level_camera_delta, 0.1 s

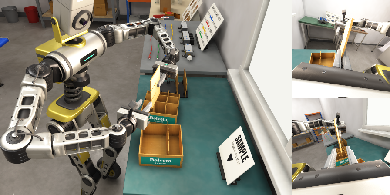R -2 583 720, 43 9 90, 90 -2 -43, 32. L 54 587 867, -40 21 -89, -92 -4 40, 3. Base. Camera 875, 0 61 79, 100 -1 0

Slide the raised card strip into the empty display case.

R494493498509501498500 L490492466484503504497
